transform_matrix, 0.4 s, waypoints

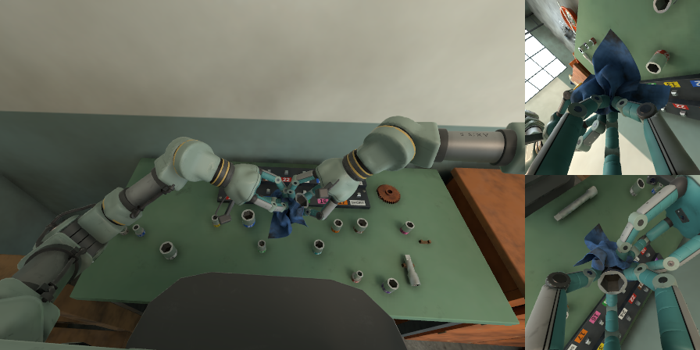R 421 -70 163, 0 57 -82, 95 26 18, 35, tips 0 -25 145, 21 14 145, -23 12 146. L 419 -24 161, 0 -82 -57, 19 56 -80, 3, tips 0 7 147, 9 -6 148, -9 -6 148. Base. Camera 103 4 645, 63 4 -77, 6 -100 0
right matrix: -0.319 0.948 -0.003 0.421 0.777 0.263 0.572 -0.070 0.543 0.180 -0.820 0.163; gripper: 0.035; thumb: 0.000 -0.025 0.145; index: 0.021 0.014 0.145; middle: -0.023 0.012 0.146
left matrix: -0.982 0.190 -0.004 0.419 0.112 0.563 -0.819 -0.024 -0.153 -0.804 -0.574 0.161; gripper: 0.003; thumb: 0.000 0.007 0.147; index: 0.009 -0.006 0.148; middle: -0.009 -0.006 0.148
base: 0.000 0.000 0.000

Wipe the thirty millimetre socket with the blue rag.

right matrix: 0.612 0.791 -0.001 0.420 0.646 -0.499 0.577 -0.068 0.456 -0.354 -0.817 0.165; gripper: 0.020; thumb: 0.000 -0.002 0.134; index: -0.007 -0.005 0.127; middle: 0.008 -0.004 0.128
left matrix: -0.982 0.190 -0.003 0.420 0.111 0.563 -0.819 -0.025 -0.154 -0.805 -0.574 0.160; gripper: 0.026; thumb: 0.000 -0.016 0.132; index: -0.021 0.012 0.124; middle: 0.020 0.012 0.125
